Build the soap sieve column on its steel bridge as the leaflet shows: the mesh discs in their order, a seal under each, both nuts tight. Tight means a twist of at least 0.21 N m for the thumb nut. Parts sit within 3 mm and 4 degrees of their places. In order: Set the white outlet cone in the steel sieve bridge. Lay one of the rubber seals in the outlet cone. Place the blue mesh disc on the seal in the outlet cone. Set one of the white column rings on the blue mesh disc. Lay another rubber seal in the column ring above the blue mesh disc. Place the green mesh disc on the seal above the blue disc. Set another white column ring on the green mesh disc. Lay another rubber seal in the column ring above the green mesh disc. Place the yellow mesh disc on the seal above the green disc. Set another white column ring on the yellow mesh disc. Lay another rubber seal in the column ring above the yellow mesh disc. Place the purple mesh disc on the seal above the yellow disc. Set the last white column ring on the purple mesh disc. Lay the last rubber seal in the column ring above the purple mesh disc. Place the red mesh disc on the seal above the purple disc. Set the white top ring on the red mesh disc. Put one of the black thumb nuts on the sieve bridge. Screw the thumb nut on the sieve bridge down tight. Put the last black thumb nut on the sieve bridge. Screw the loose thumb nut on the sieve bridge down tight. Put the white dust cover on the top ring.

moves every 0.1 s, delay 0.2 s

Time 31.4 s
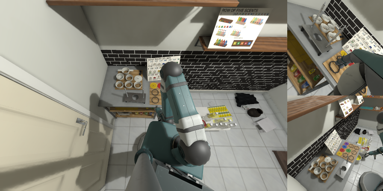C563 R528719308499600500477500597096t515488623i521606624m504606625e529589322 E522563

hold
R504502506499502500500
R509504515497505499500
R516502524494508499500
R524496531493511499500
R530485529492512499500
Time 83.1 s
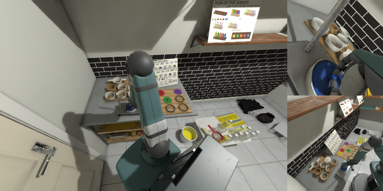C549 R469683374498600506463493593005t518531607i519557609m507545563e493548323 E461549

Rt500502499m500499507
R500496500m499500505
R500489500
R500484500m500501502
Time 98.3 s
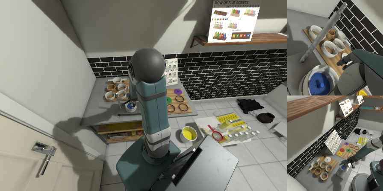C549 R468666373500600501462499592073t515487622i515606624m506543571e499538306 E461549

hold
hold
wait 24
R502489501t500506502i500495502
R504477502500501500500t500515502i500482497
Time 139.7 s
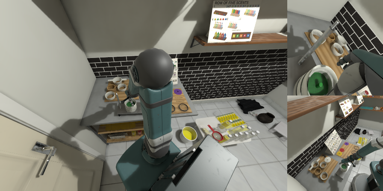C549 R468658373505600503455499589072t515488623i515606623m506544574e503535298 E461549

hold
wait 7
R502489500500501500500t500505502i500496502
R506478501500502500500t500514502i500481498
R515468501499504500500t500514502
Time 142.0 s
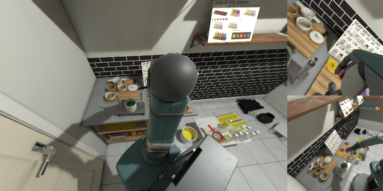C549 R509648378501600491500509600012t517527607i518564608m506544574e511533287 E461549

R532547507499509500500t501500500i500499500m499500500
R531547507499509500500t500500499i500498499
R530547507499508500500t500504498i500497498m500500498
R526544506499507500500t500501500i500500499m501500500
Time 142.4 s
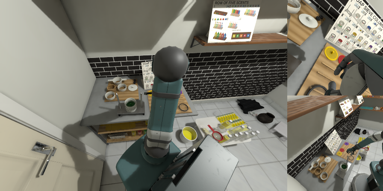C549 R521668382499599488513512598010t518528607i518562608m506544574e515538308 E461549

R522539505499506500500t500502501i500502501m500500501
R515530502500504500500
R508521500
R503511500
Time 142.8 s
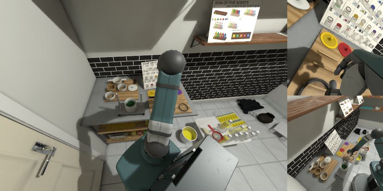C549 R531685384497599486522514596007t517530606i518562607m506543574e521548326 E461549

R502504500
hold
hold
R499510500
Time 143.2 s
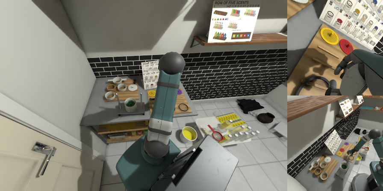C549 R532690384497599487523514596007t517531607i518563608m506544574e523552330 E461549

R499519500
R500521501
R500517500
R500510499
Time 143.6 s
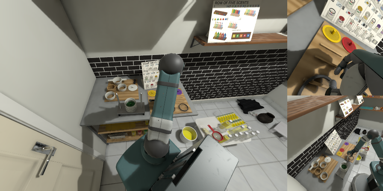C549 R532695384497599486523514596007t517531607i518563608m506544574e524555333 E461549

hold
hold
Rt500505500i500495500
hold
Ri500495500
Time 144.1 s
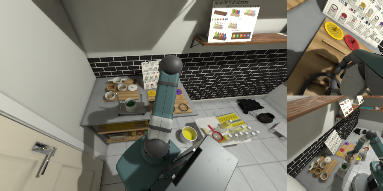C549 R532698384497599487523514596007t518531606i518563608m506544574e525558337 E461549

Ri501494500
hold
Rt500501500i501494499
Rt500498500i500499499
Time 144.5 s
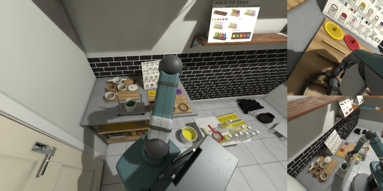C549 R532698384497599487523514596000t517536606i518558608m506543574e525558337 E461549

Rt500501498i500497497m500500499
Rt501504497i501495496m500500497
Rt501505497
Ri501496498m500500497
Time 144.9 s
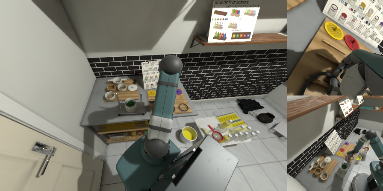C549 R532698384497599487523514596000t517536606i519554608m506543574e525558337 E461549

Rt501505498i501495498m500500497
Rm500500497
Rt501505498m500500497
Rt501506498i501494498m500500497
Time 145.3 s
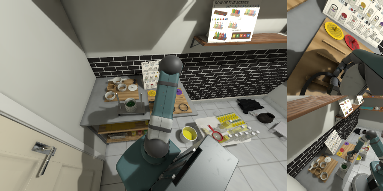C549 R532698384497599487523514596000t518537605i520553606m506544571e525558337 E461549

R500498500m500500497
R499489500t501507498i501494497m500500497
R498478500i500493496m500500497
R495467499499499500500
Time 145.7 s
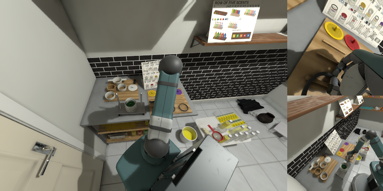C549 R532698384497599487523514596000t518537605i520552608m506544567e525558337 E461549

R491458498499498500500t501507497i500492496m500501498
R487453497499497500500
R484451495498496500500
R482450494498496500500
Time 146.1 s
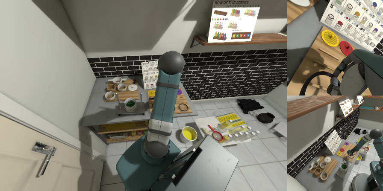C549 R530685384497599486521514597000t518538606i519552608m506544564e521548326 E461549

R481450492499496500500
R479452490499495500500
R475454488498494500500
R472457485498493500500
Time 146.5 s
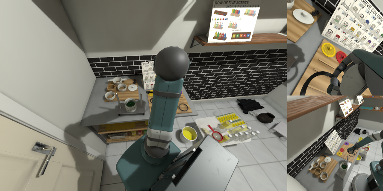C549 R523663381498599485515515598000t518538606i519552608m506545563e515538306 E461549

R469459483499492500500
R466461481500491500500
R463464482501490500500
R457472484501488501500
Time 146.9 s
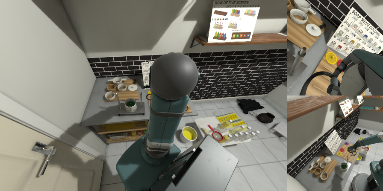C549 R514646376499599484506516598000t518538606i519552608m506545563e511533285 E461549

R451481488501486501500
R448496494502485501500
R447511500503485501500
R450523508503487502500
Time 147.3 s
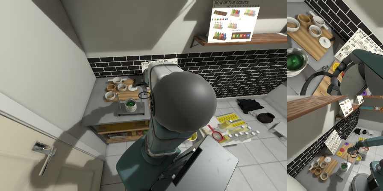C549 R496632368502599486487514598000t518538606i519552608m506545563e512533271 E461549

R455531515503490502500
R462535522503493502500
R469536526504495502500
R475536524504497502500
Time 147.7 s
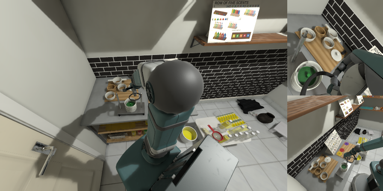C549 R477640371504600491469509594000t518538606i519552608m506545563e509533282 E461549

R480533519503498502500
R487527512
R493521506
R497512502
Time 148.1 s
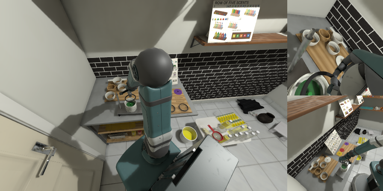C549 R467654381502600496463505593000t518538606i519552608m506545563e502536302 E461549

hold
hold
hold
R500500501503500501500i502492494
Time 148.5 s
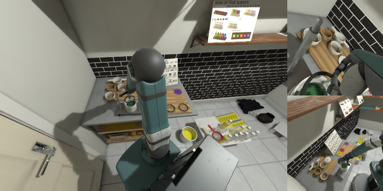C549 R465660383501600496463504593000t518538606i519552608m506545563e499539307 E461549

R500500500506500502500
R501500499506501503500
R501500499506501503500
R501500500506501503500
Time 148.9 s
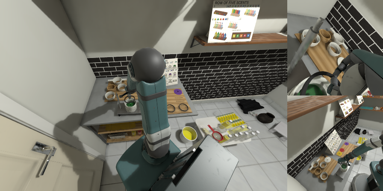C549 R465660383500600501463499593000t518538606i519552608m506545563e499538307 E461549

R501500500506501503500
R501500499506500503500
R501500499506500503500
R501500499506501503500
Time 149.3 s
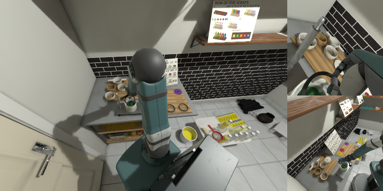C549 R465660383495599509465489593000t518538606i519552608m506545563e500538306 E461549

R501500500506501503500
R501501499506500503500
R500500499506500503500
R501500499506501503500
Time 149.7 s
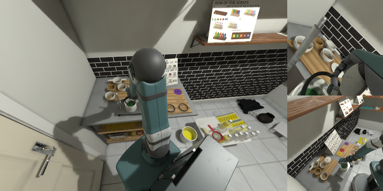C549 R465660383491598519466479592000t518538606i519552608m506545563e499538307 E461549

R501500500506501503500
R501500500506500503500
R500500500505500502500
Rt500506497
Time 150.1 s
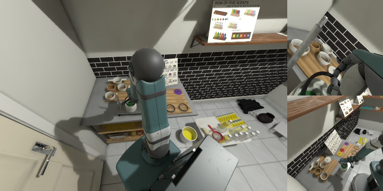C549 R465660384487595528468470590000t518538606i519552608m506545563e499539309 E461549

hold
hold
R500505501499500499500
R499510502498499499500
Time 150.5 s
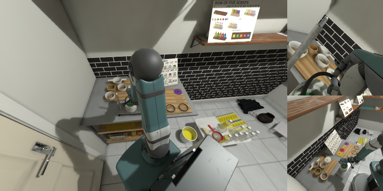C549 R465660384485594532469465588000t517537606i519552608m506545563e498540310 E461549

R499513501
R500513500
R501512499500500500500
R501510498
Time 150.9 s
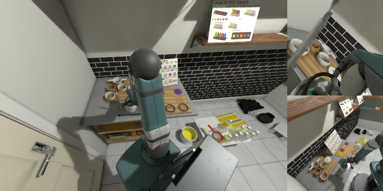C549 R465663384486594530468467589000t517537605i519552608m506545563e497542313 E461549

R500507498
hold
hold
hold
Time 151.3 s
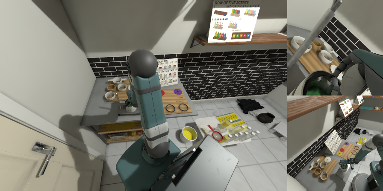C549 R465668383486594530468467589000t517537605i519552607m506545563e495544317 E461549

Rt501505498i501494497
Rt500502499i500498499
Rt500499500i500501500
Rt500496501i500503500
Rt500495502i499505500
Rt500492501i499511500m500500502
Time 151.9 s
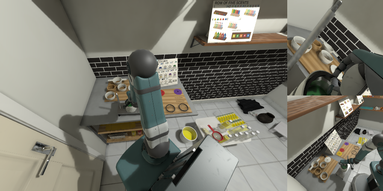C549 R465668383486594530468467589000t517536605i519553608m506545563e495544317 E461549

Rt500495500i498511500m500499507
Rt501499499i499509500m500500507
R500498501i500502500m500500506
R500492501i500498500m500500505
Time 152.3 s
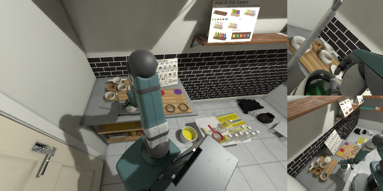C549 R465668383486594530468467589009t517529606i518563607m506544567e495544318 E461549

R500485500t500501500
R500483499m500500502
R500484499m500500502
R500491500
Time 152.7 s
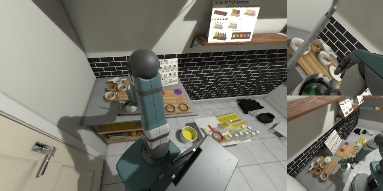C549 R465664384486594530468467589007t518531606i518563607m506544573e497542314 E461549

R500497500m500500501
hold
hold
R502489503499500499500t500496500i500503500
R505478508497502498500
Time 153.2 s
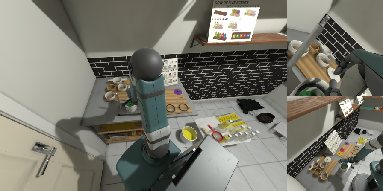C549 R465660383486594530468467589007t518532606i518563607m506543574e498540310 E461549

R513475519494505498500
R522479531491507497500
R530491538490509496500
R537504539491510497500
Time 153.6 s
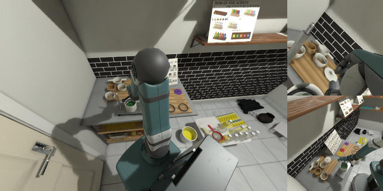C549 R468653388489596526470472591011t518528606i518566608m506544574e502537304 E461549

R540515537493510498500
R541523533496509498500
R542528530498509499500
R542530528499509499500
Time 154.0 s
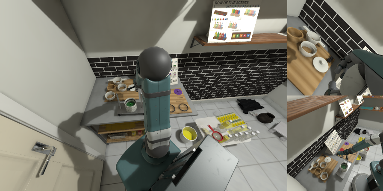C549 R482654403496599514482486597012t518528606i518566608m506544574e504540311 E461549

R543530527499509499500
R543530526499508499500
R543530525499508499500
R542531524499508499500
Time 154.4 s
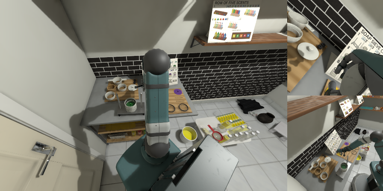C549 R499666415499599510495490599012t518528606i518566608m506544574e508548326 E461549

R538531521498507499500
R531529517498505499500
R520526511
R510521505500502500500
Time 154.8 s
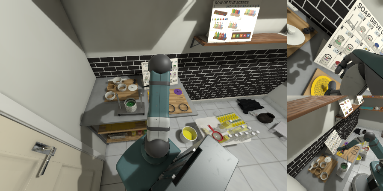C549 R515679425500600507506493600012t518528606i518566608m506544574e514559339 E461549

R505512501
hold
hold
hold
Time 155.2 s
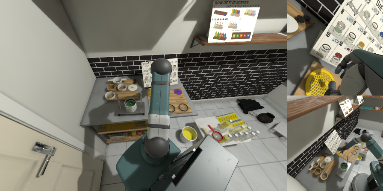C549 R521688428500600505510495599012t518528606i518566608m506544574e517565345 E461549

R501510501
R501519501
R500521501
R500518500
